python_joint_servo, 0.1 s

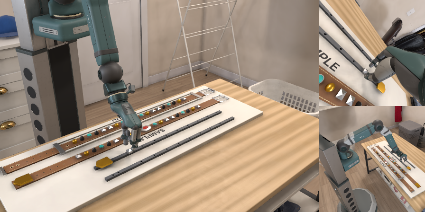R joints 29 63 92 -14 -14, 605 -293 773, -3 -15 -99, 95 -31 1, 13, tips 15 27 124, 16 66 125, 6 44 75. Torso joints 682. Base. Camera 1165 -978 1382, -48 74 -47, 84 55 0
arm.servo_j([0.504, 1.098, 1.610, -0.239, -0.243])
arm.gripper.move(0.013)
arm.move_thumb(0.015, 0.027, 0.124)
arm.move_index(0.016, 0.066, 0.125)
arm.move_middle(0.006, 0.044, 0.075)
torso.move(0.682)
base.move(0.000, 0.000, 0.000)

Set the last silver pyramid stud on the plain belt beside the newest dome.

arm.servo_j([0.504, 1.101, 1.608, -0.240, -0.242])
arm.move_thumb(0.015, 0.028, 0.124)
